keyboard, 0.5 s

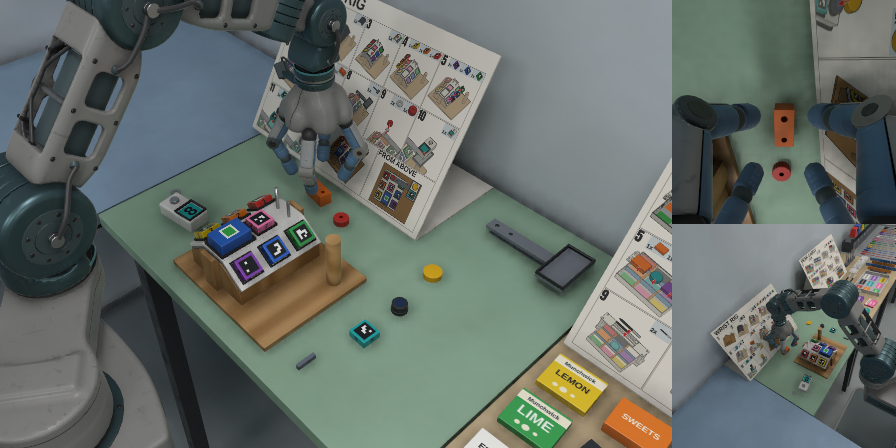R -36 685 885, 0 100 -1, 98 0 -19, 65, tips 0 -42 158, 42 0 157, 0 42 157, -42 0 158. Base. Camera 747, -1 67 74, 100 1 0

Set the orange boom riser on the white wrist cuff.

> a1 f15 e1 x10 thumb 0 5 0 index -4 0 0 middle 0 -5 0 ring 6 0 0
